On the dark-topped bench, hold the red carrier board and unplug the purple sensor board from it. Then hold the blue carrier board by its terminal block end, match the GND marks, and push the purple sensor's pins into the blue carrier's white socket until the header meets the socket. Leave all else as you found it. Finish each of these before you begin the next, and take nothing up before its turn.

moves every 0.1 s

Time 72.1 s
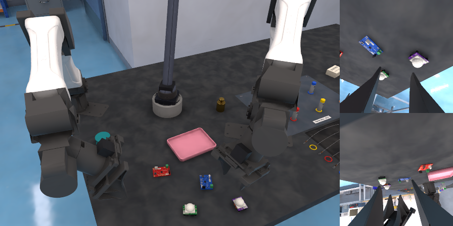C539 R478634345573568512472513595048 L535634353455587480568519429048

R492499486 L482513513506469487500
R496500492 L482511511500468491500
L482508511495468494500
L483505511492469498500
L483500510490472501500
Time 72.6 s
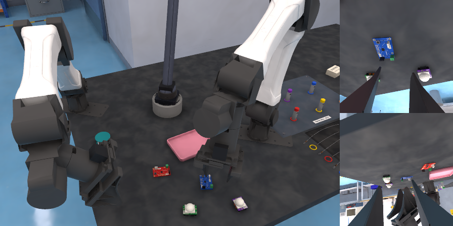C539 R476633342572568514470512595048 L526638359482592464597509475048

L487497507490477503500
L490497504491483504500
L493500502493489504500
L495501501495493503500
hold
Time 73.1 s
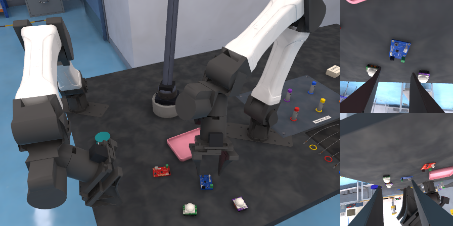C539 R476633342572568514470512595048 L521638362490586450599512501048

L499500500
L499500500498499501500
hold
hold
L501512495500500499500
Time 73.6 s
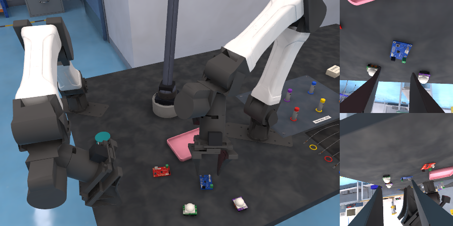C539 R476633342572568514470512595048 L521638362490586450599512502048

L502522492502501498500
L501525494
L501521497501500498500
L501516499
L502513499
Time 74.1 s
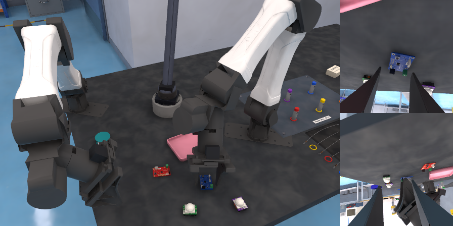C539 R476633342572568514470512595048 L520646360492586451599510501048

L502510500
L503509500
L503509500501500499500
L503510500501500499480
hold
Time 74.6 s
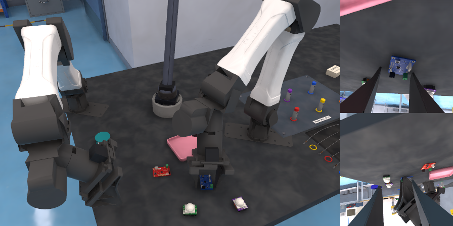C539 R476633342572568514470512595048 L521647360492587451599510501038

hold
L503510501
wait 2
L495493500502503499492
L487478498502507499500
L476476491502517500500
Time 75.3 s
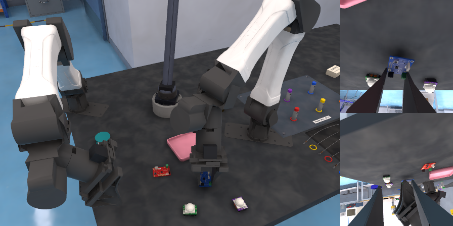C539 R476633342572568514470512595048 L519642359490587452600509496029

L467485486501526501504
L465494487501533500500
L466497488500534501500
L467498488499534502500
L468498488498534502500
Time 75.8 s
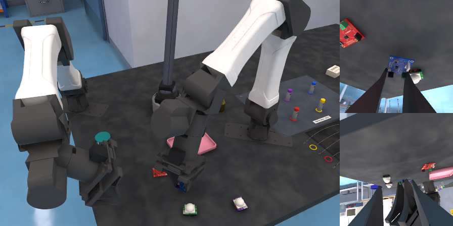C539 R476633342572568514470512595048 L503641354467588465583509444029

L468498488496534502500
L467498488494534504500
L469499488493532505500
L471499490493530505500
L475501491493524504500
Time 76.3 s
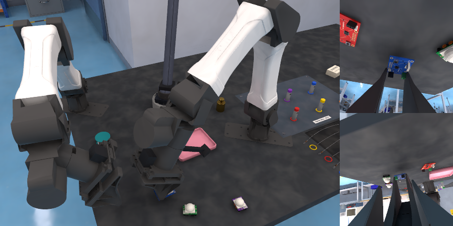C539 R476633342572568514470512595048 L490641351447583481542505409029

L480503493494518504500
L487509497497512502500
L491513502499508501500
L494512502
L495510502
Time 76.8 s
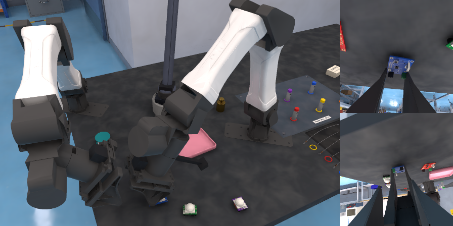C539 R476633342572568514470512595048 L486644350443580484529502404029

L497512503
L498514504502502499500
L499514504
L499514504502501499500
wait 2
R499502500 L500509503502501499519
R499501500 L500505503501500500500
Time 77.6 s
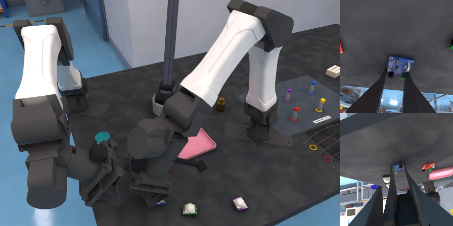C539 R476633342572568514470512595048 L485645349442580484529502404033

R499501499500500499500 L500505504
L501503506
L507488504502498500500
R502502501 L516473503501493499500
R514504505500500500500 L530471504502480497500
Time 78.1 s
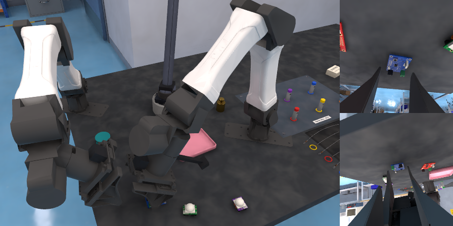C539 R476633342572568514470513595048 L488642350445582482533502405048

R526507510500500500500 L541477502502467495500
R531507513 L547487502502460495500
R527503510 L548494503500458495494
R519498505 L549500502498458496500
R513495503497500499500 L548503502496458498500
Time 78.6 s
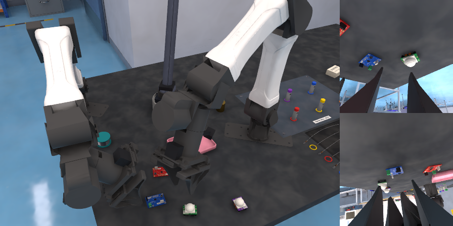C539 R487638346572568516470510595048 L508636350471585456582498443042

L548504502493459500500
R504495501 L548505502490459501500
L548503502488460502500
L545501502486463503500
R501494500 L536499502487472504500
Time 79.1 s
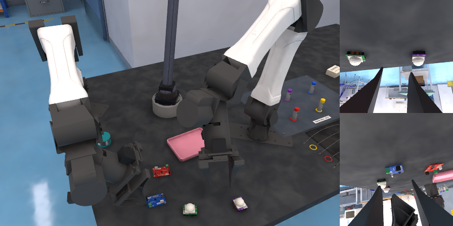C539 R489638346572567515470511595048 L530637351506576435600497506042

L527499502489480503500
L517500501492486503500
L511501499493490502500
hold
L503500499497498501500
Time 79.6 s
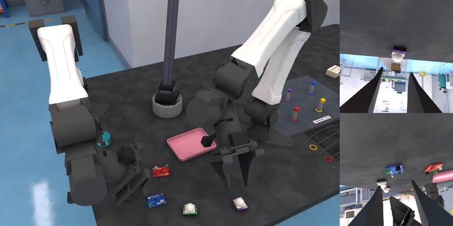C539 R489638346572567515470511595048 L538637351519568429596503528042

hold
L500500499
hold
R502497501 L501502499
R509508503500499499500 L505511494500500499500
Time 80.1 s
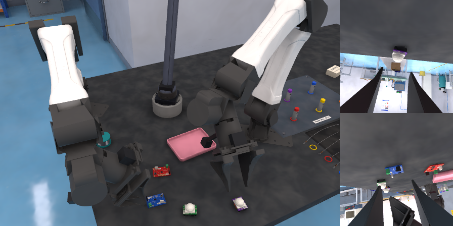C539 R489639346572567515469511595048 L538638350518567428596505528042

R515520505502498499500 L508521489502500497500
R515523505 L508524489
R510524505 L505520493502500498500
R504522505 L503516497
R502519505 L502513499
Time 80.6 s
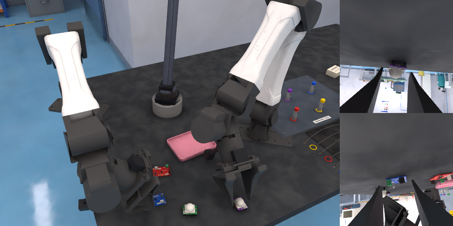C539 R494645347573566516468512594048 L540645346520567429596502529042

R501516504 L502510501
R502513503 L502508501
hold
hold
hold
R502510503502500500480
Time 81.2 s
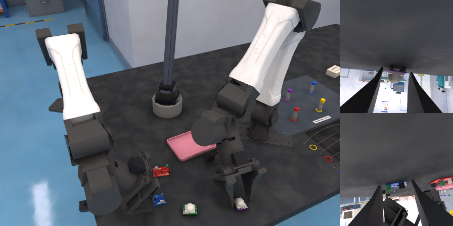C539 R494647347573566516468512594048 L540647345521567429596502529042

hold
hold
hold
L501504502501501499480
hold
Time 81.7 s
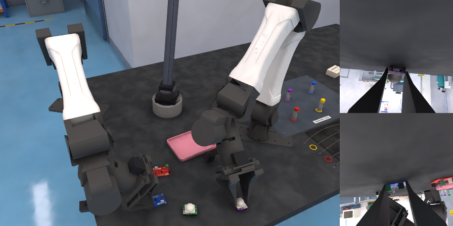C539 R494647347573566516468512594030 L540647346520567429596502529023

hold
hold
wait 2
R501510504502499501492 L496489501502504500490
L490475500503510501490
L478471500506519502490
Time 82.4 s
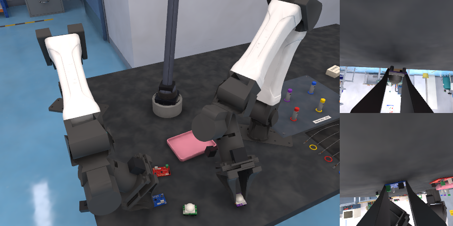C539 R494647347573566516468512594029 L538642346515570430598500521023

R501510503502500501504 L468475500507528503500
L464480501507533504500
L463480501505535504500
L464482502503535503500
L465485503501535503500
